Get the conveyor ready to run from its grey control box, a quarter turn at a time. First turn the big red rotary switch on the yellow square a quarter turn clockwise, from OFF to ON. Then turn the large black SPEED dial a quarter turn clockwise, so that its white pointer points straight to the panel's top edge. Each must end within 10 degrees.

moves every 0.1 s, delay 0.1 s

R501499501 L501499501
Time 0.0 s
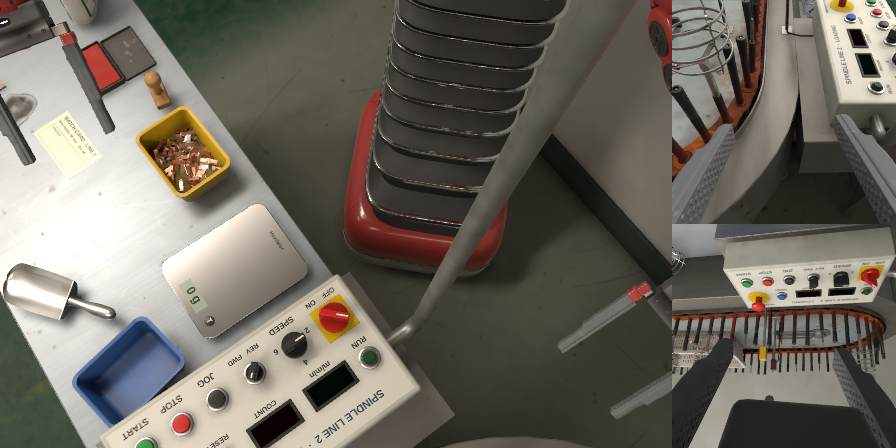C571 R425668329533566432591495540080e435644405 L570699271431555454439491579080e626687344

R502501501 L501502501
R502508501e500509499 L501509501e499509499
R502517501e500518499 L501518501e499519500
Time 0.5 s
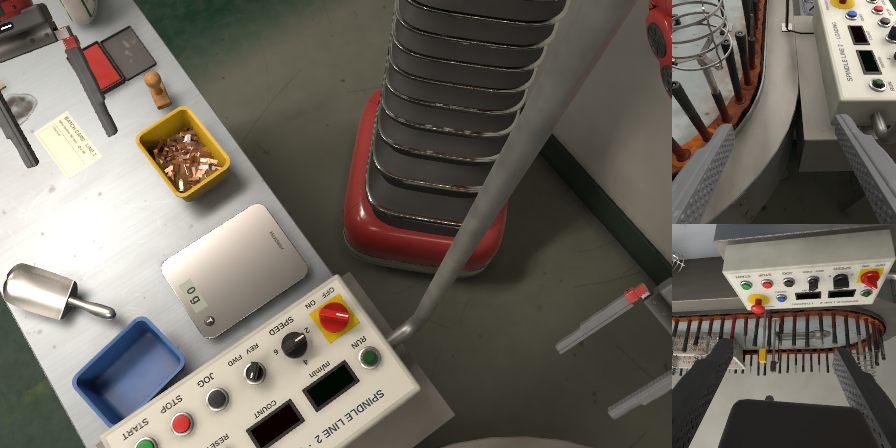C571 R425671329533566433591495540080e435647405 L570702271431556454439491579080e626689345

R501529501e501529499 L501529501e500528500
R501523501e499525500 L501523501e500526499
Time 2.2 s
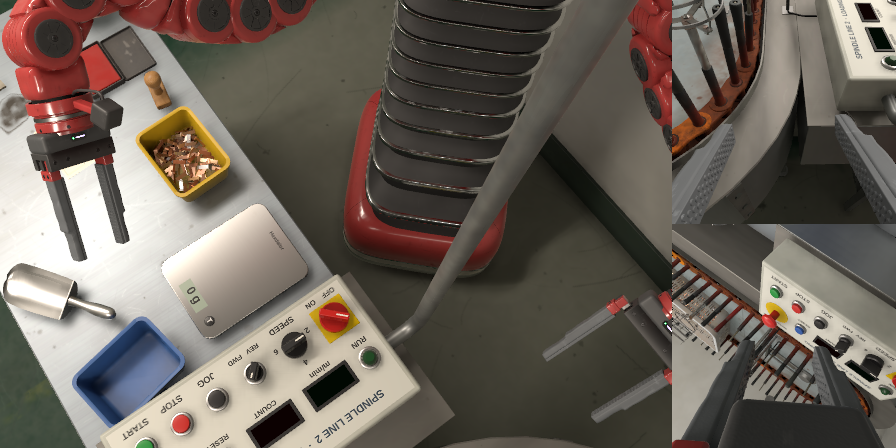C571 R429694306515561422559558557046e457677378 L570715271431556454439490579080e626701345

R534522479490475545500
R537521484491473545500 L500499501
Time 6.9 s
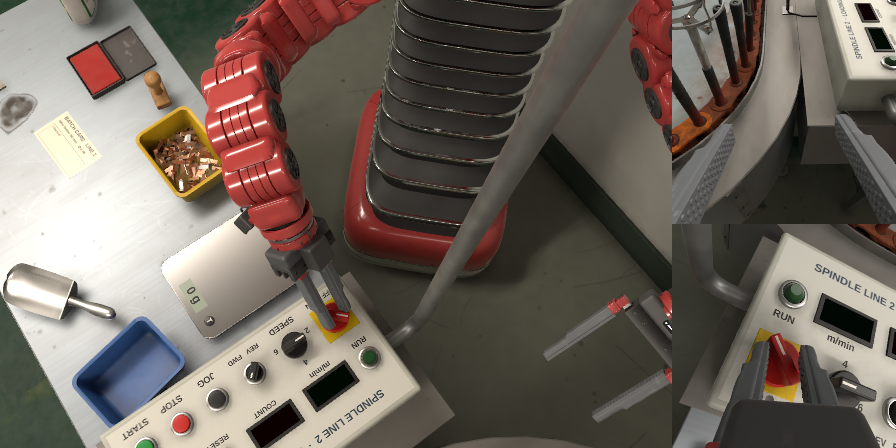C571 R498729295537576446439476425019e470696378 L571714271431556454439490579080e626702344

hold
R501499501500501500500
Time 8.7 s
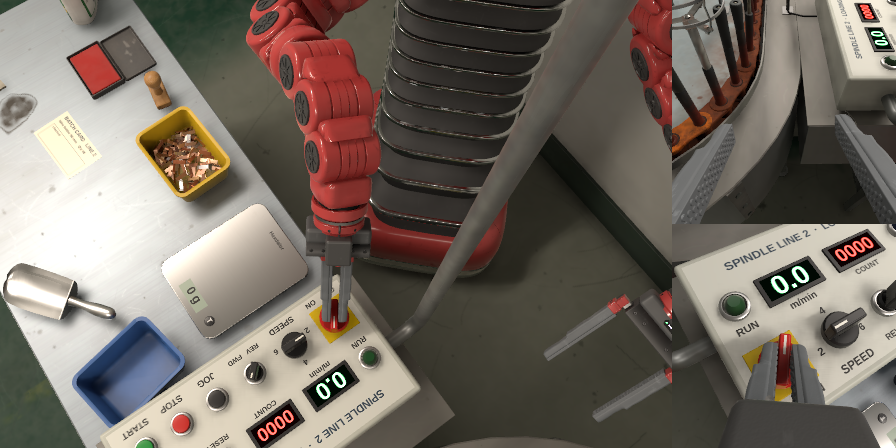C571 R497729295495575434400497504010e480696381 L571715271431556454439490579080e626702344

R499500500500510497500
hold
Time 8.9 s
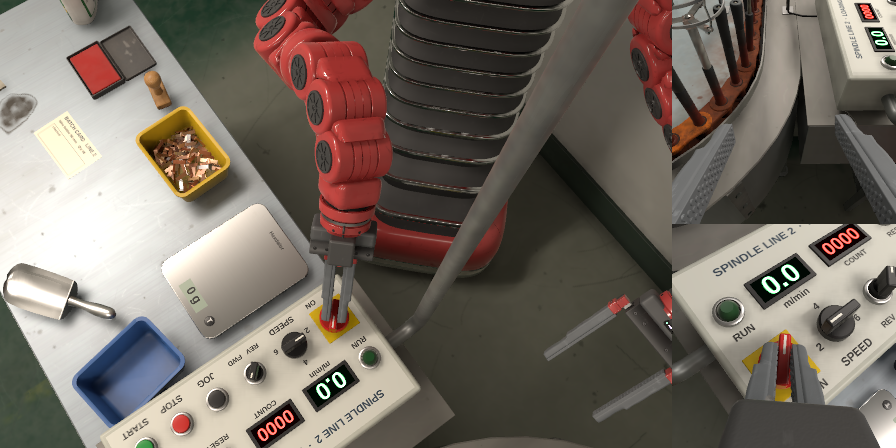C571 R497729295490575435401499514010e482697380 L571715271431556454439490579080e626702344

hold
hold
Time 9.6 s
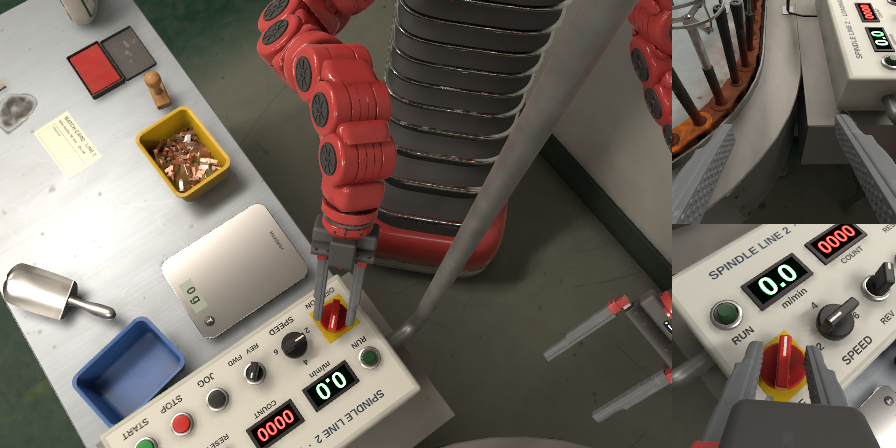C571 R497729294489575435401500516040e483697379 L571715271431556454439490579080e626702344

hold
R500498502500499500500
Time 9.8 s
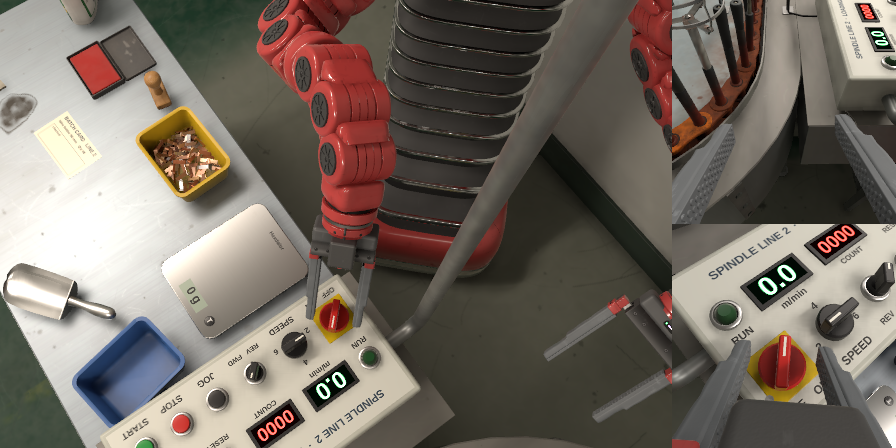C571 R497729294489575435401499516053e483697379 L571715271431556454439490579080e626702344

R501492504500493500500
R501485505500486500500e482490505
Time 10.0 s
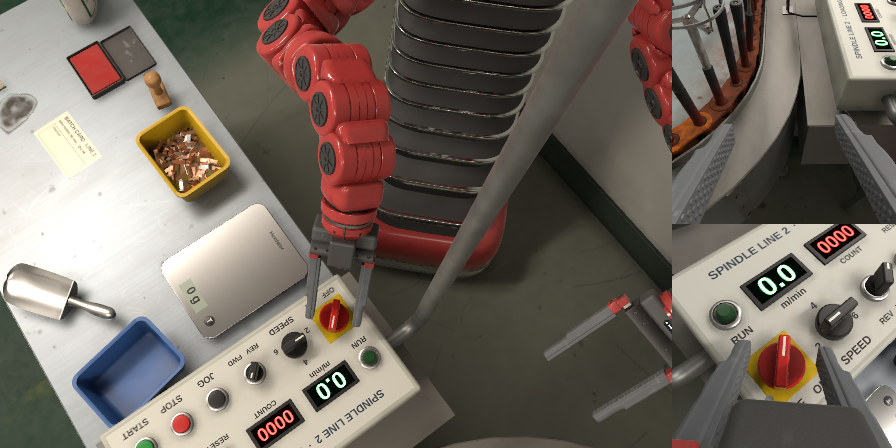C571 R497729294489575435401499516053e483697379 L571715271431556454439490579080e626702344

R497480504500480500500
R492480501500478500500
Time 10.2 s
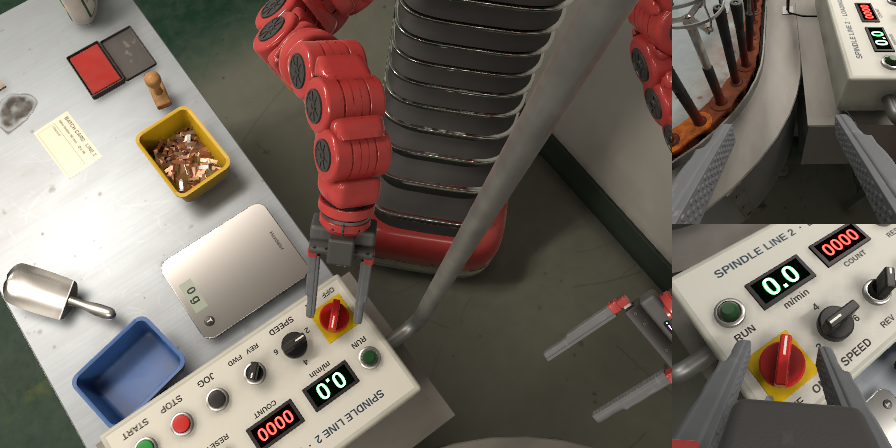C571 R497727295493575435400499509053e481696380 L571715271431556454439490579080e626702344

R485485495500477499500
R481491490500477499500
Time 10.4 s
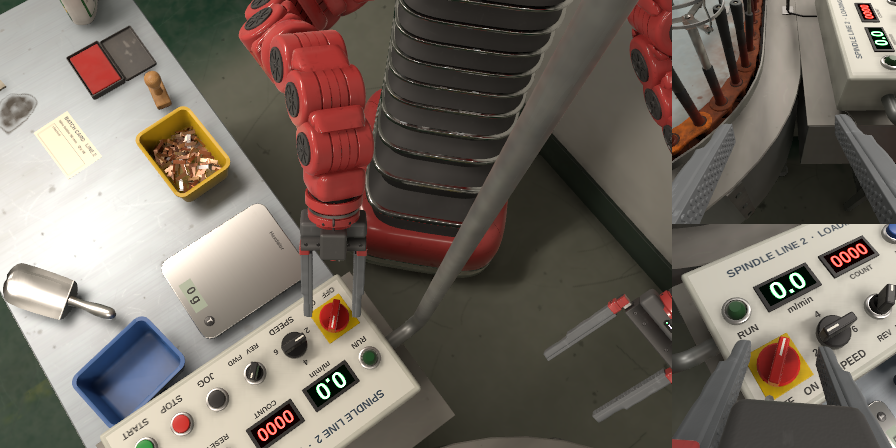C571 R496724295502576435400499497053e476693381 L571714271431556454439490579080e626702344

R476494485500477500500
R475496484499478500500
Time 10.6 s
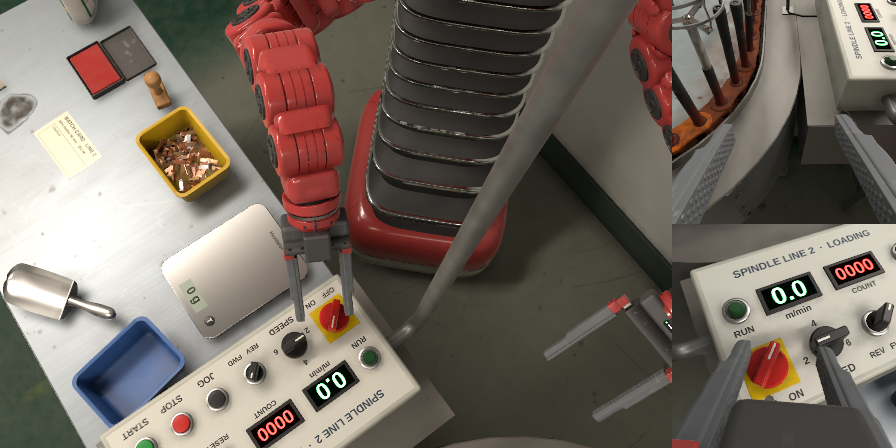C571 R493722294511576436401500483053e472693380 L571714271431556454439490579080e626702344

R476499485500478501500
R481499487499478500500
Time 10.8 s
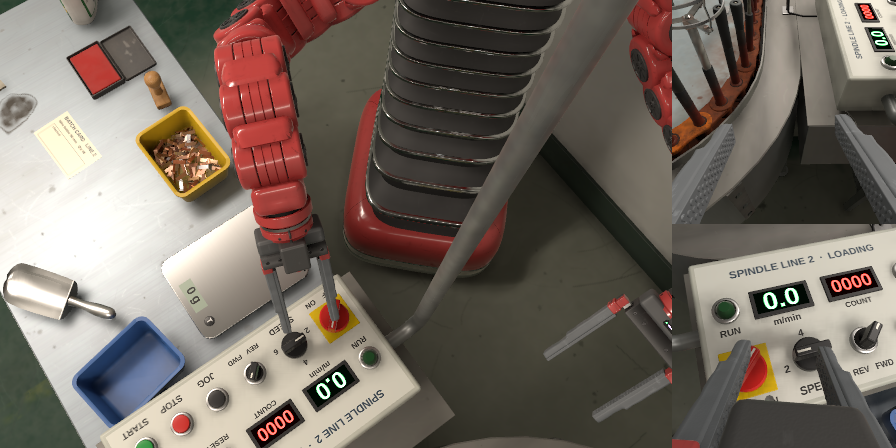C571 R489722291520576438405500470053e469692377 L571715271431556454439490579080e626702344

R488500492500479501500
R494501496499481501500
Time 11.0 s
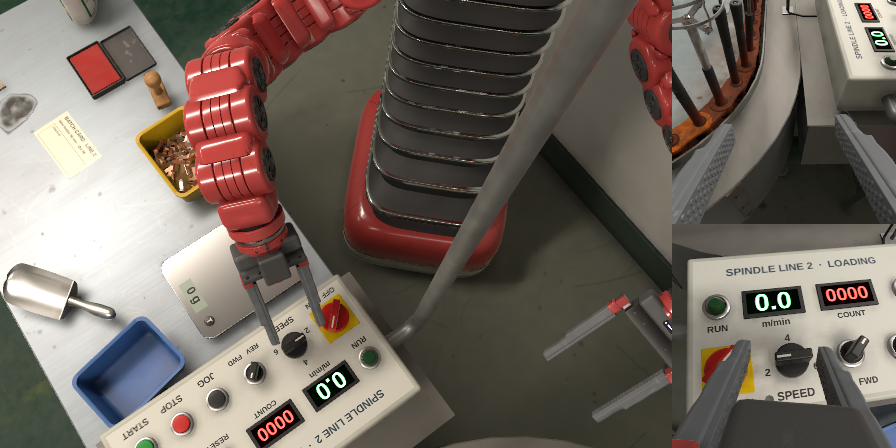C571 R485722288528576441410501457053e467691373 L571715271431556454439491579080e626702344

R499504499500487501500
R501507499
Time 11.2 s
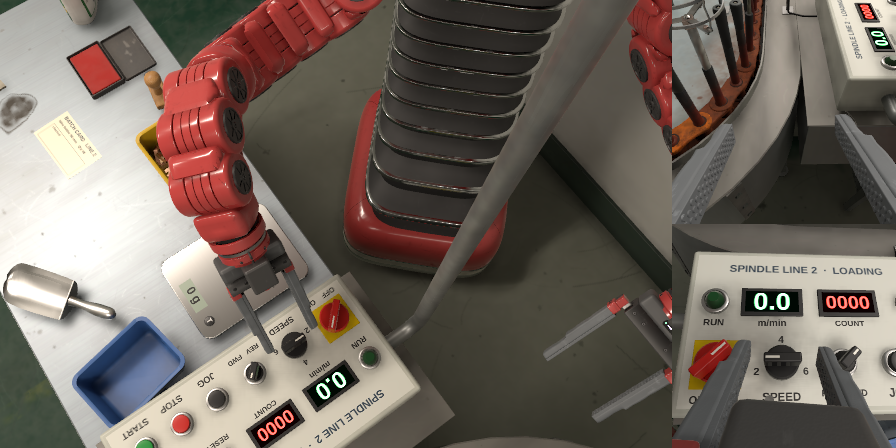C571 R483722287535576445416500446053e466690370 L570715271431556454439490579080e626702344

R503510498
R503513498
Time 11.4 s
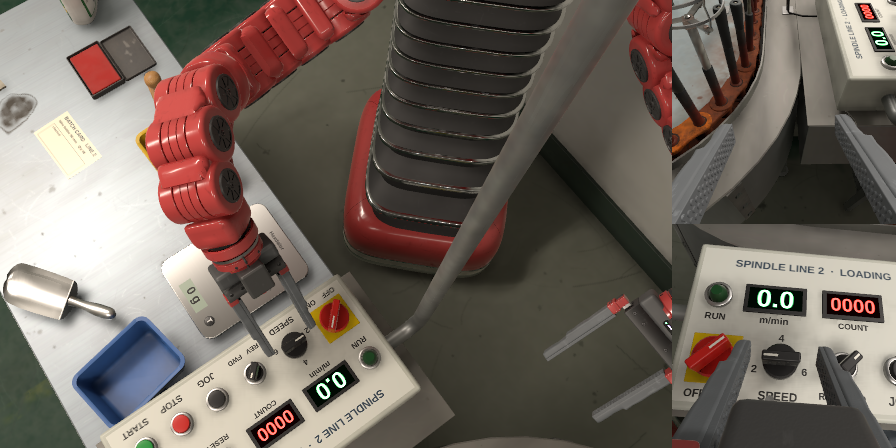C571 R483723286538575447419500442053e465690368 L571715271431556454439490579080e626702344

R502514498
R502513498
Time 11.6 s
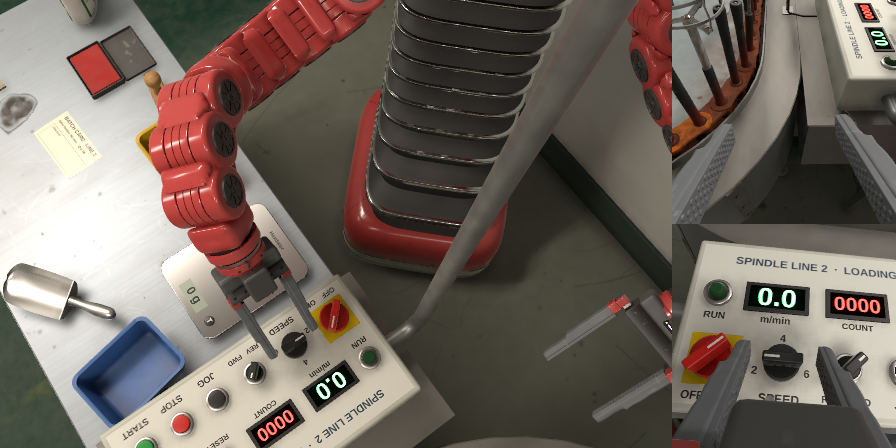C571 R484726286538576447419500442053e466692368 L571715271431556454439490579080e626702344

R502511498
R502508499
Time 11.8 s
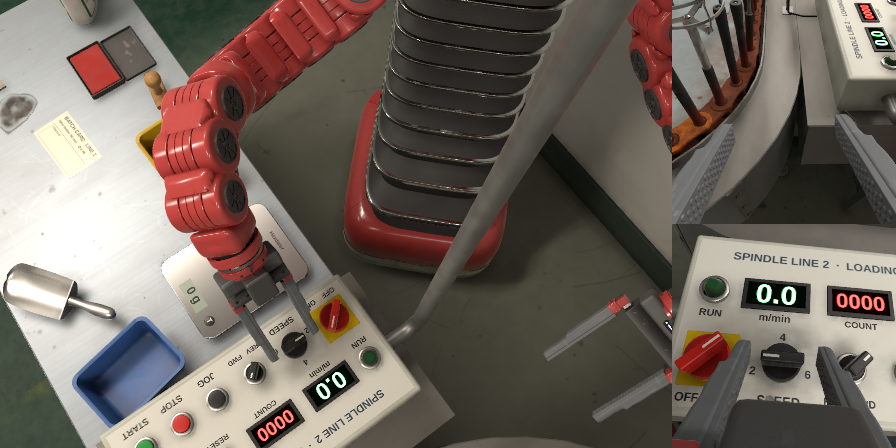C571 R484728285538576447419500442053e467693368 L571715271431556454439490579080e626702344

hold
hold
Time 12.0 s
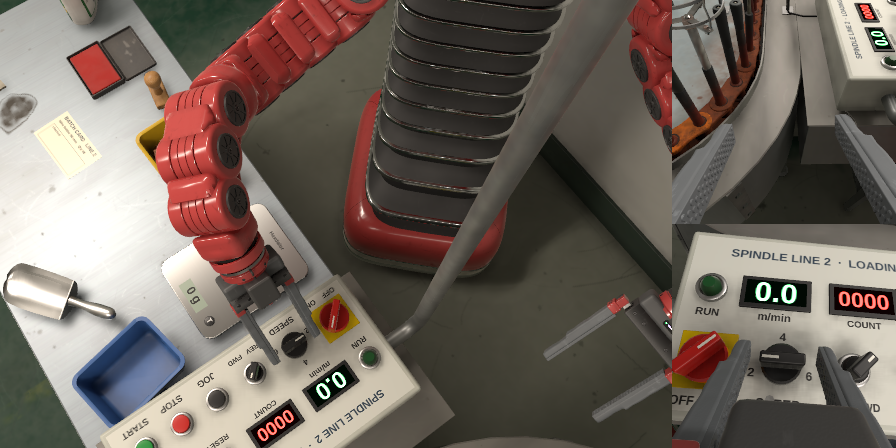C571 R484730285538576447419500442053e468694368 L571715271431556454439490579080e626702344

hold
R500499502500500500460
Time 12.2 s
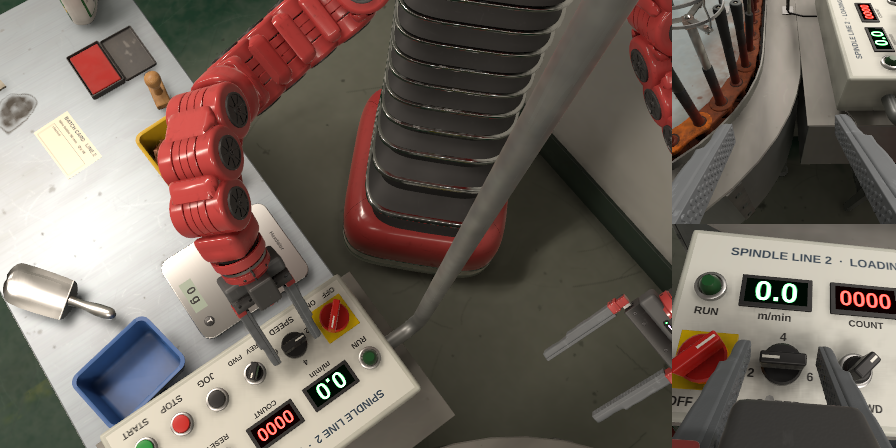C571 R485730285538576447419500442053e468694368 L571715271431556454439490579080e626702344

R500499501500500500460
R500499501500500500460
R500499501500500500460
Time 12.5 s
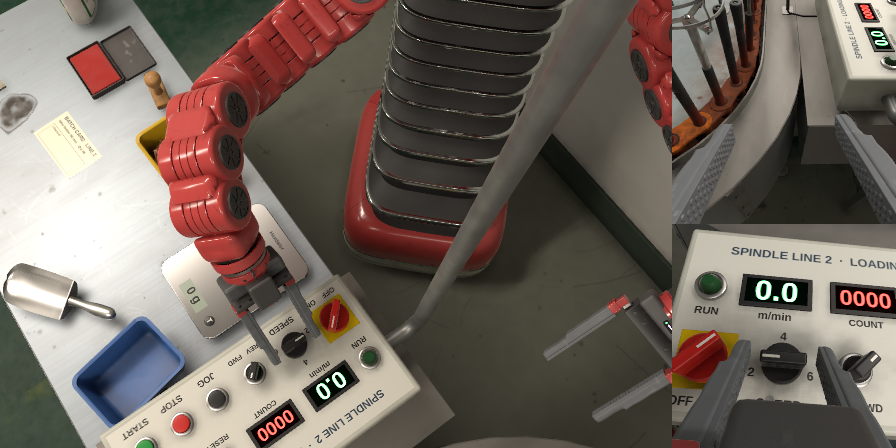C571 R485730285538576447419500442048e468694368 L571715271431556454439490579080e626702344

R500499501500500500464
hold
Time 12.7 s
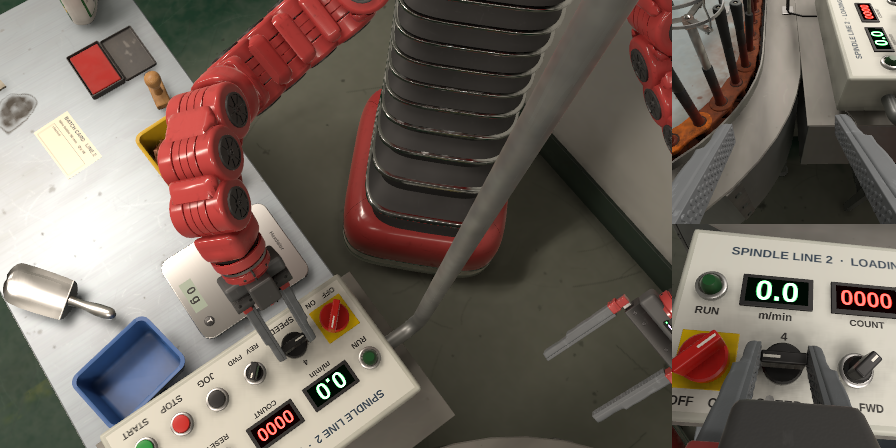C571 R485730285538576447419500442036e468694368 L571714271431556454439490579080e626702344

R500499501500501500500
R499499501500506500500
R499499500500512500500
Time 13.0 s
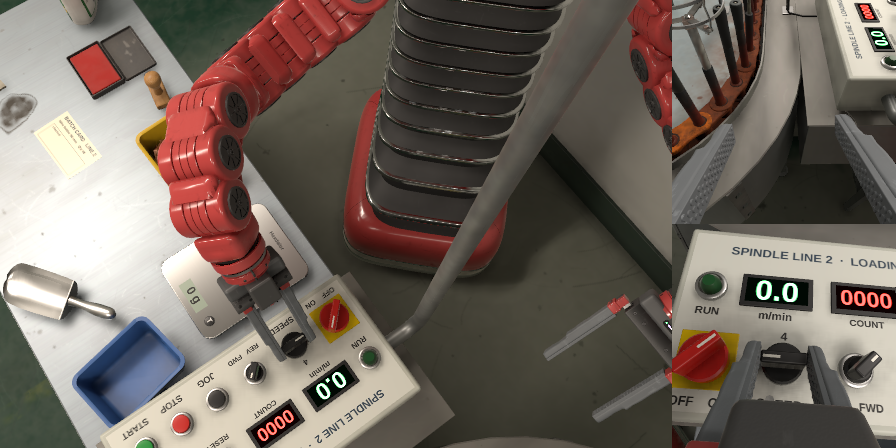C571 R485730285538576447418500442036e468694368 L571715271431556454439490579080e626702344

R498499500500518499500
R498499500500522499500
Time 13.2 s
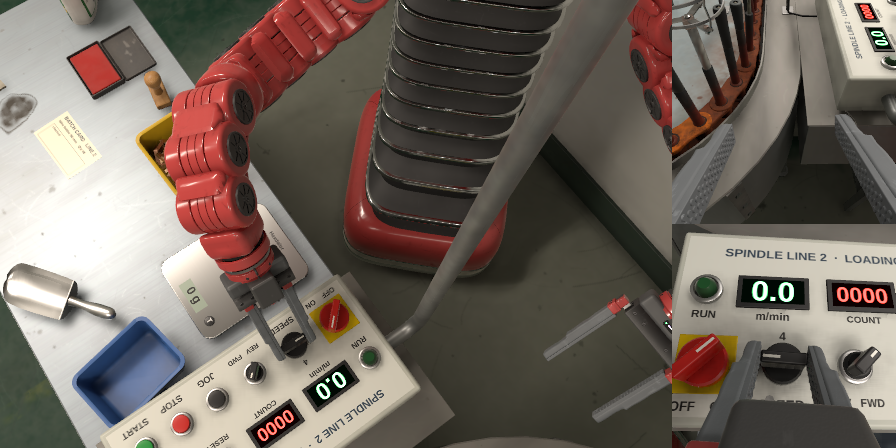C571 R485730285534576444414500449036e468695369 L571715271431556454439490579080e626702344

R498499500500523498500
R498499500500523498500e508499511
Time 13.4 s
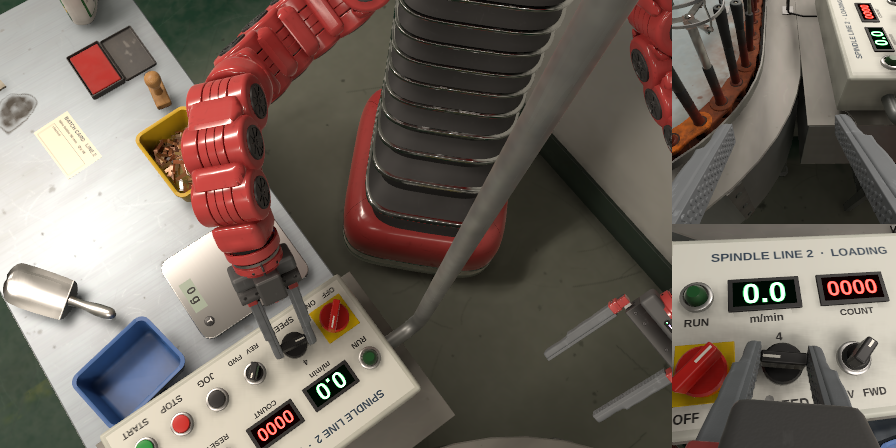C571 R484730285526576440408500460036e470696372 L571715271431556454439490579080e626702344

R499499501500523497500
R499499501500523497500
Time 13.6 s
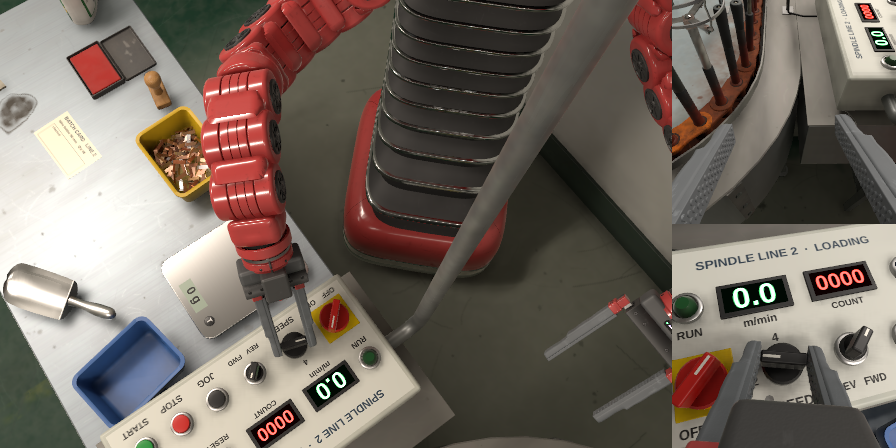C571 R484730285518576437404500473036e471696374 L571715271431556454439490579080e626702344

R499499501500523497500
R499499501500523496500
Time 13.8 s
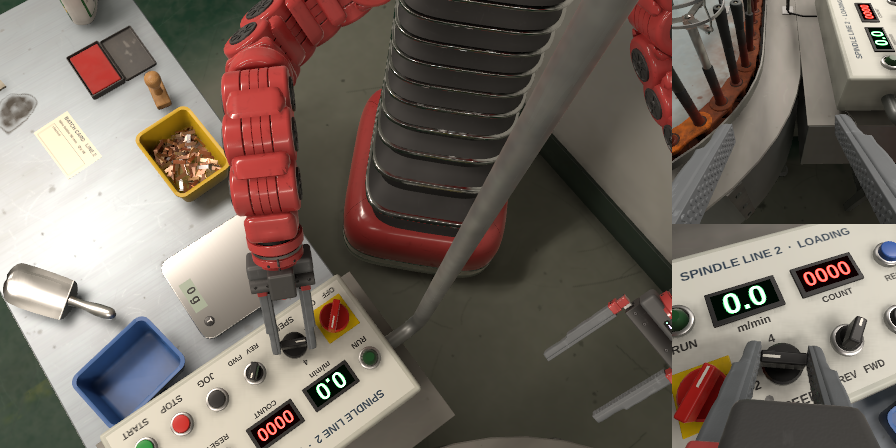C571 R484730285509575435401500486036e473695376 L571715271431556454439490579080e626702344

R499499501500523496500
R499499501500523496500
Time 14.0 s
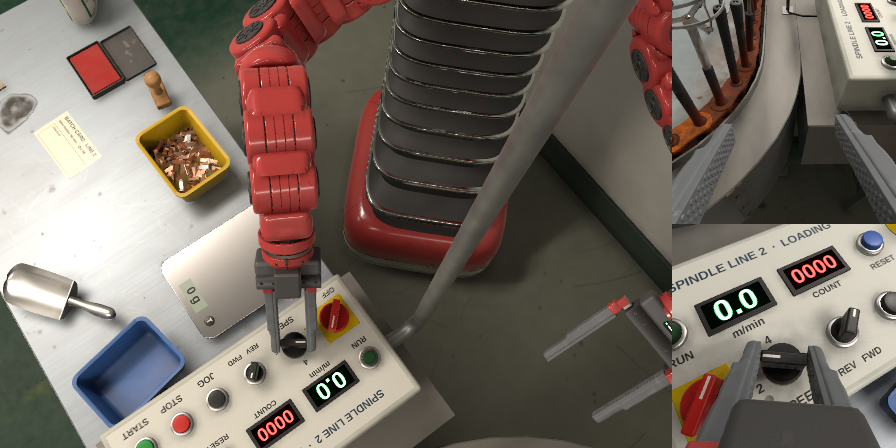C571 R484730285501575434400501500036e475695376 L571715271431556454439490579080e626702344

R499499501500523495500
R499499501500523495500
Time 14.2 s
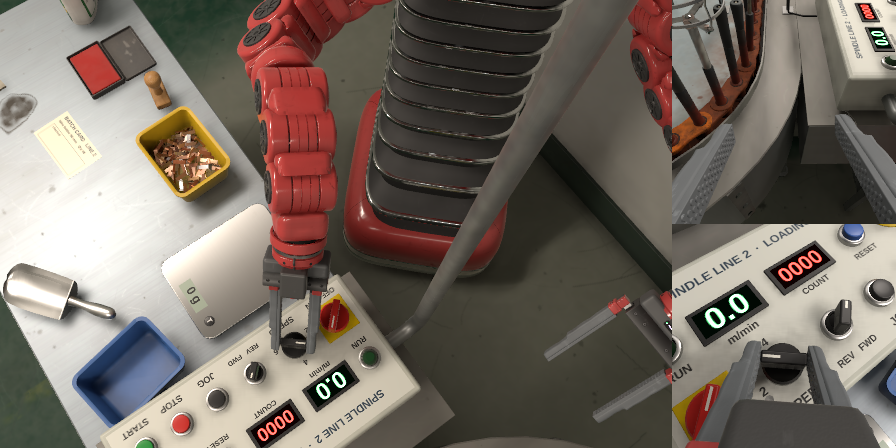C571 R483730285492575435401501514036e477695376 L571715271431556454439490579080e626702344

R499500501499523495500
R499499501499523495500
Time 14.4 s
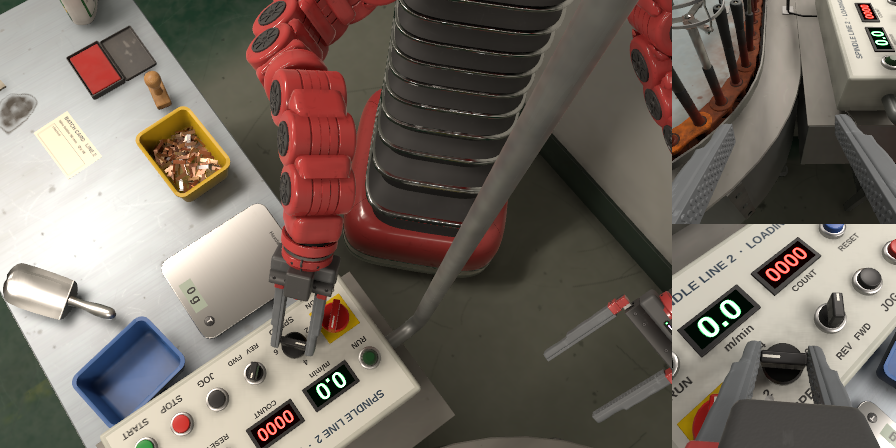C571 R483730285484575436404502527036e480695374 L571715271431556454439490579080e626702344

R499499501498523495500
R499499502498523495500
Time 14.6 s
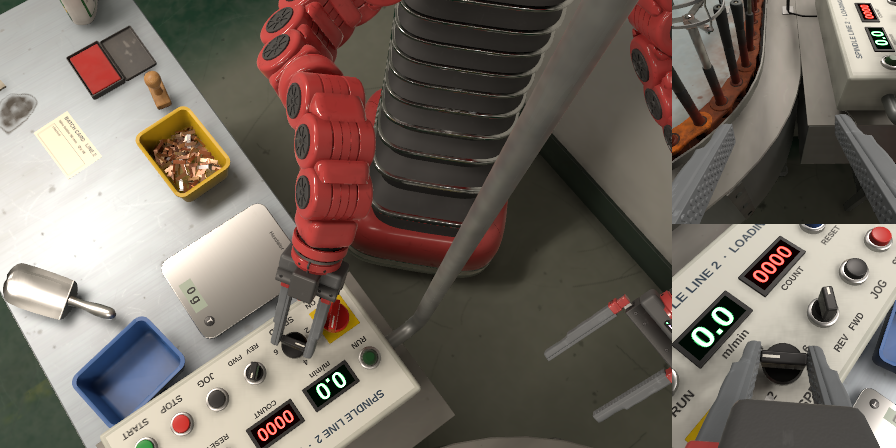C571 R483730285476575439408503540036e484695372 L571715271431556454439490579080e626702344

R499499502497523496500
R499499502497523496500
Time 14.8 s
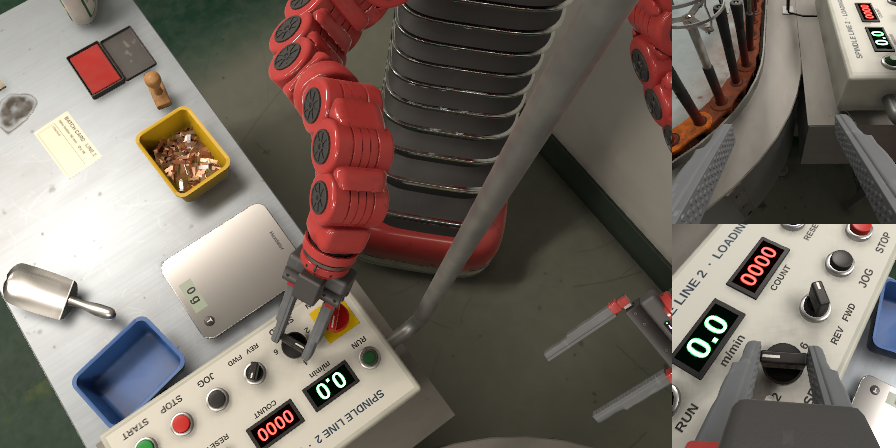C571 R483730285468575443415504552036e488695369 L571715271431556454439490579080e626702344

R499499502497523496500
R499499502497523496500e523497482
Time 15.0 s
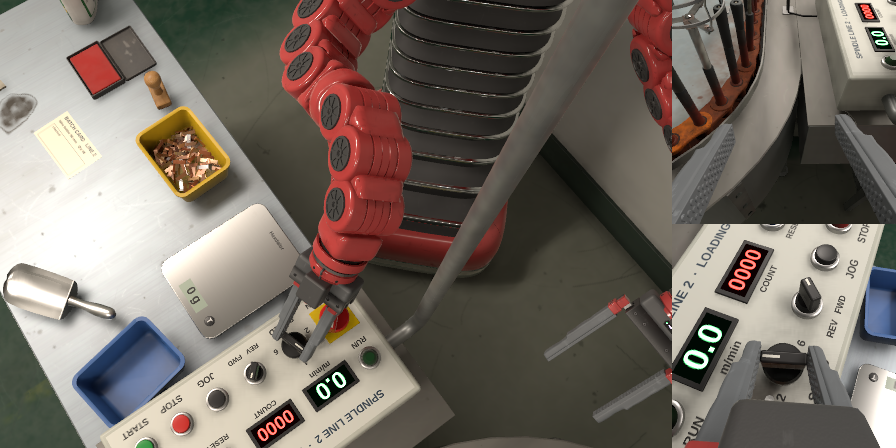C571 R483730285461575447423504563037e492695366 L571715271431556454439490579080e626702344

R499499502497520496500
R500499502497517497500
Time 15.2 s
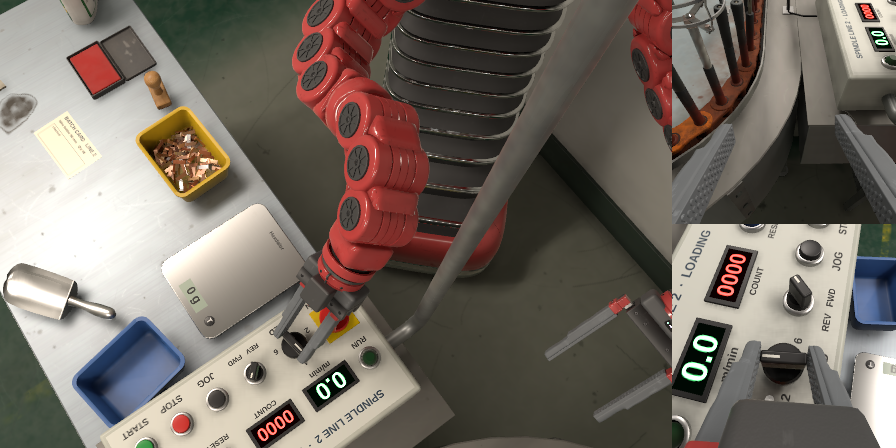C571 R483730285454575453432505573037e497695363 L571715271431556454439490579080e626702344

R500499502497511497500
hold
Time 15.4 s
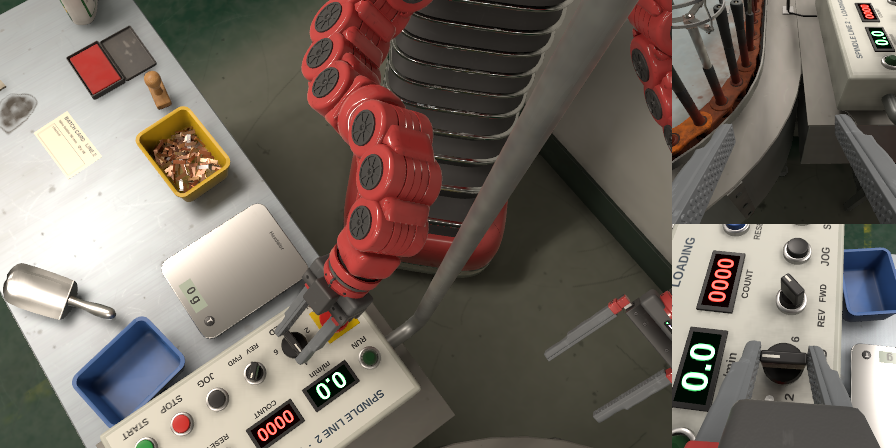C571 R482730285450576457440505580037e501694360 L571715271431556454439490579080e626702344

R500499501
hold
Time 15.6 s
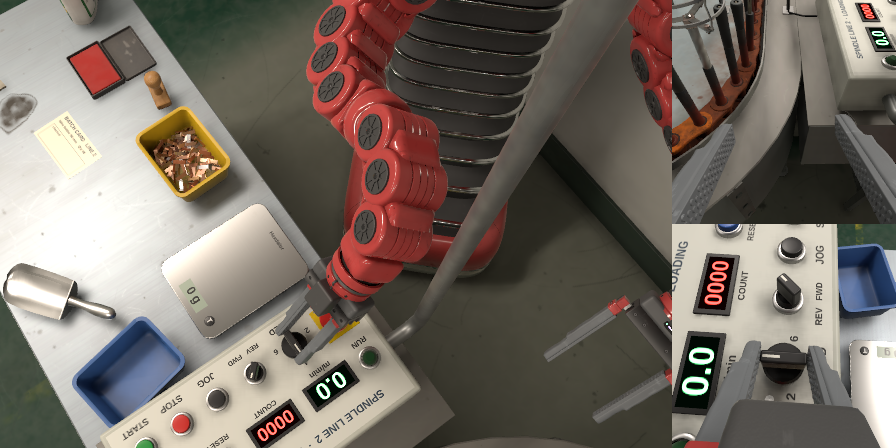C571 R482730285449576459442505581037e503694359 L571715271431556454439490579080e626702344

hold
R500499501497500498518
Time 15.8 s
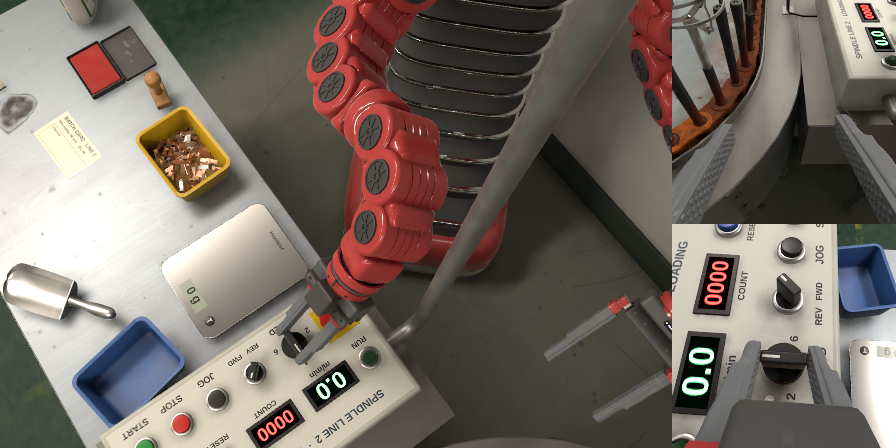C571 R482730285449576459442505581037e503694358 L571715271431556454439490579080e626702344

hold
hold
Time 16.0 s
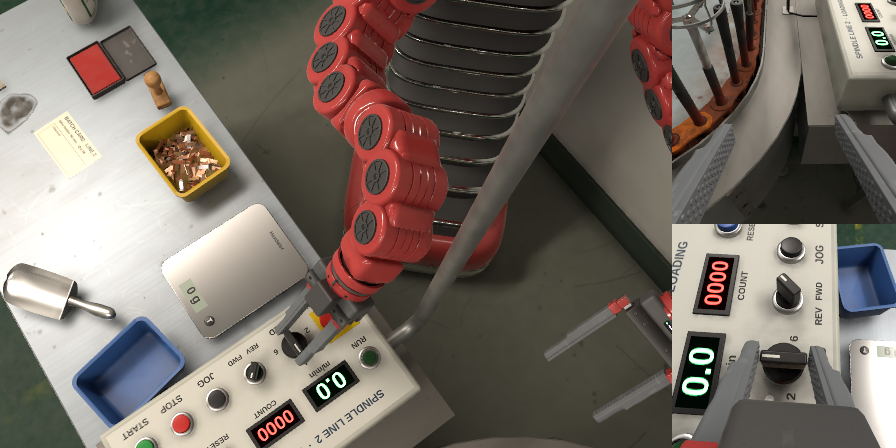C571 R483730285449576459442506581046e503694358 L571715271431556454439490579080e626702344

hold
R501497501
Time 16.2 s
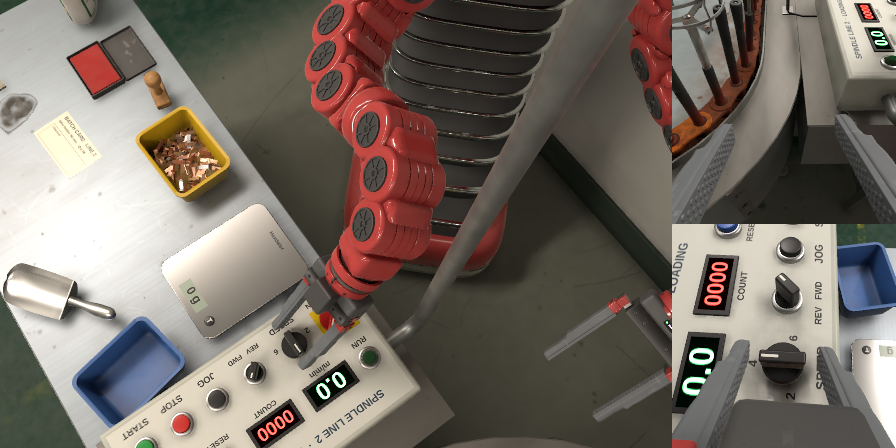C571 R482730285450575458442508581055e502694359 L571714271431556454439490579080e626702344

R504489504499498500500
R508478509499495501500
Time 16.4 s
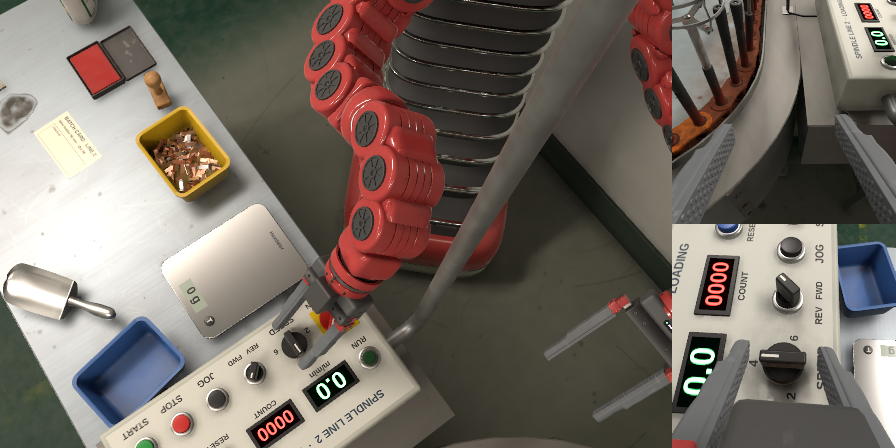C571 R483730285450575457442508581055e502694359 L571715271431556454439490579080e626702344

R512468515500490503500e487485509
R515464521501486504500e480479514
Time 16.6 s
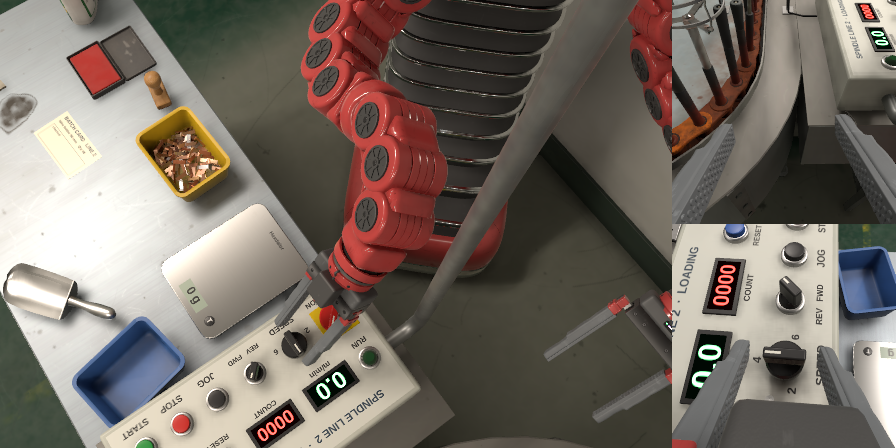C571 R484726287451575455440509579055e501693360 L571715271431556454439490579080e626702344

R516465523501482506500e474475519
R515470523501481506500e472475521
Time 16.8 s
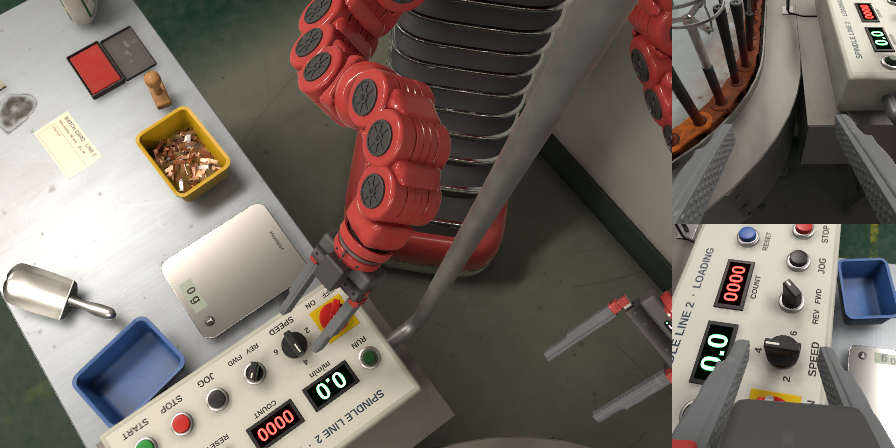C571 R487720290453573451433507574055e498690362 L571715271431556454439490579080e626702344

R512478520501482506500e475479519
R509484516502485505500e481485515
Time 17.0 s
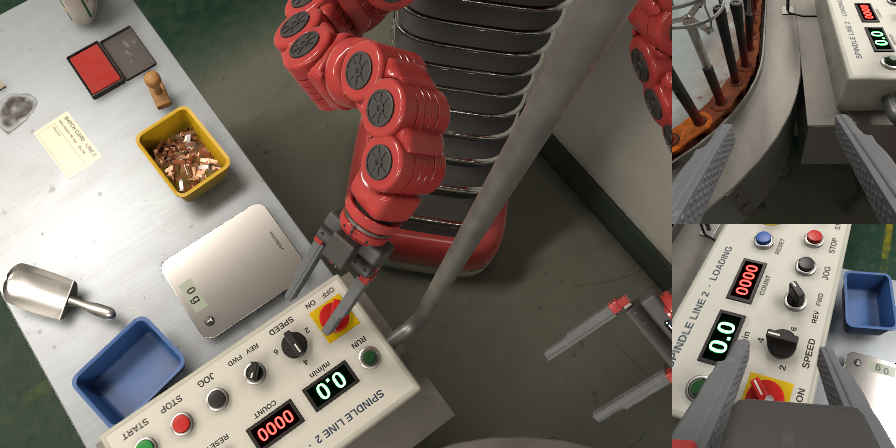C571 R489715294456572445425504566055e493686366 L571715271431556454439490579080e626702344

R505491511502490503500e488491509
hold
